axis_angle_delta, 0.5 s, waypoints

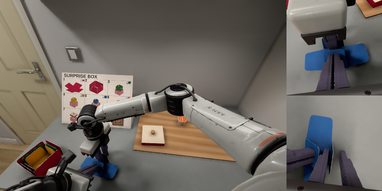R 489 -30 13, 0 0 -100, 70 -72 0, 26. L 450 10 32, 45 -46 -77, -72 -69 0, 3. Base. Camera 147 -44 550, 72 -41 -56, -50 -87 0

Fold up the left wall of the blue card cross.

right position: -0.1 0.1 2.8; rotation: -0.47 0.68 -0.56 0.1; gripper: 2.6
left position: 0.4 -0.4 -1.0; rotation: -0.58 -0.79 0.18 0.1; gripper: 0.6
base: 0.0 0.0 0.0
